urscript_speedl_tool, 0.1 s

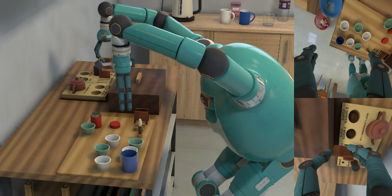R -184 715 2135, 0 100 -1, -100 0 -2, 43, tips 0 -35 145, 12 19 145, -12 32 147. L -79 603 1414, 0 100 0, -21 0 98, 126, tips 0 75 145, 12 -74 147, -12 -74 147. Base. Camera 876, 0 39 92, 100 0 0

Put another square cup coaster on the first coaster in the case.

speedl(in_tool([-0.192, 0.065, 0.088, 0.00, 0.00, 0.00]), a=5) # right
rq_move(197) # right
set_thumb([0.000, 0.000, 0.000]) # right
set_index([0.000, 0.000, 0.000]) # right
set_middle([0.000, 0.000, 0.000]) # right
speedl(in_tool([0.000, 0.000, 0.000, 0.00, 0.00, 0.00]), a=5) # left
rq_move(0) # left
set_thumb([0.000, 0.000, 0.000]) # left
set_index([0.000, 0.000, 0.000]) # left
set_middle([0.000, 0.000, 0.000]) # left
set_base([0.000, 0.000, 0.00])
